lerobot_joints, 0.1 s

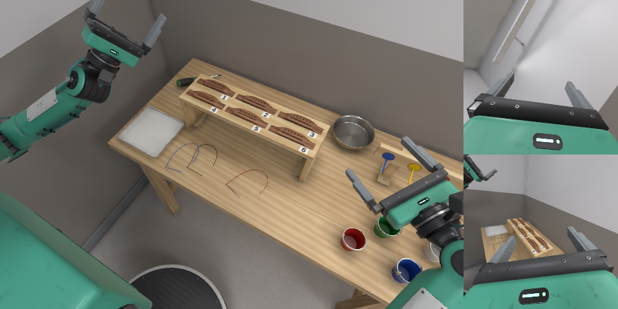R joints 12 31 24 110 100 -74 115, 566 -368 403, 60 80 -7, 77 -55 34, 110. L joints 27 42 -30 133 -53 -29 12, 562 185 567, 72 -31 62, 50 -38 -77, 110. Torso joints 755. Camera 183 -281 871, 45 30 -84, 52 -86 -3
{"right_j1.pos": 11.9, "right_j2.pos": 31.3, "right_j3.pos": 24.4, "right_j4.pos": 110.1, "right_j5.pos": 100.0, "right_j6.pos": -74.2, "right_j7.pos": 115.2, "right_grip.pos": 100, "left_j1.pos": 27.4, "left_j2.pos": 42.5, "left_j3.pos": -29.6, "left_j4.pos": 132.6, "left_j5.pos": -52.9, "left_j6.pos": -29.3, "left_j7.pos": 12.5, "left_grip.pos": 100, "t1.pos": 754.6}

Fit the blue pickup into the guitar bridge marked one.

{"right_j1.pos": 11.7, "right_j2.pos": 31.2, "right_j3.pos": 24.4, "right_j4.pos": 110.1, "right_j5.pos": 100.1, "right_j6.pos": -74.2, "right_j7.pos": 115.0, "right_grip.pos": 100, "left_j1.pos": 31.4, "left_j2.pos": 43.1, "left_j3.pos": -37.4, "left_j4.pos": 131.3, "left_j5.pos": -39.0, "left_j6.pos": -44.7, "left_j7.pos": 17.2, "left_grip.pos": 100, "t1.pos": 756.1}
